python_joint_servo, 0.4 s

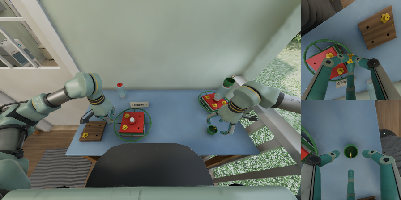R joints 91 75 -103 126 -126 95 74, 361 -367 94, 0 0 -100, -63 78 0, 65, tips 0 -40 147, 35 20 147, -35 20 147. L joints 63 47 -61 128 133 -137 39, 385 213 124, -1 -1 -100, -4 100 -1, 9, tips 0 11 147, 12 -7 146, -11 -7 146. Torso joints 365. Base. Camera 103 -1 597, 66 -1 -75, -1 -100 0
right.servo_j([1.589, 1.306, -1.806, 2.191, -2.198, 1.664, 1.290])
right.gripper.move(0.065)
right.move_thumb(0.000, -0.040, 0.147)
right.move_index(0.035, 0.020, 0.147)
right.move_middle(-0.035, 0.020, 0.147)
left.servo_j([1.099, 0.818, -1.057, 2.234, 2.330, -2.399, 0.689])
left.gripper.move(0.009)
left.move_thumb(0.000, 0.011, 0.147)
left.move_index(0.012, -0.007, 0.146)
left.move_middle(-0.011, -0.007, 0.146)
torso.move(0.365)
base.move(0.000, 0.000, 0.000)

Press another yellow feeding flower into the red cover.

right.servo_j([1.588, 1.306, -1.806, 2.192, -2.198, 1.662, 1.290])
right.move_thumb(0.000, -0.041, 0.147)
right.move_middle(-0.035, 0.021, 0.147)
left.servo_j([1.239, 0.512, -1.241, 2.221, 2.320, -2.349, 0.972])
left.gripper.move(0.000)
left.move_thumb(0.000, 0.001, 0.142)
left.move_index(-0.001, 0.002, 0.138)
left.move_middle(0.002, 0.001, 0.138)
